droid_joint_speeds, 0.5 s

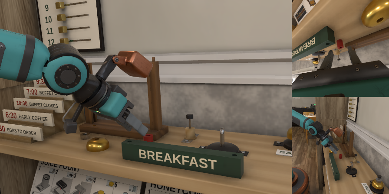R joints 17 -17 126 16 27 -22, 607 -134 919, 70 -8 -71, 11 99 0, 46. Camera 151 -645 1129, 68 70 -20, 71 -71 -7

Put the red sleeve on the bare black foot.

[-0.03, 0.15, 0.01, 0.08, -0.17, -0.07, 0.58]
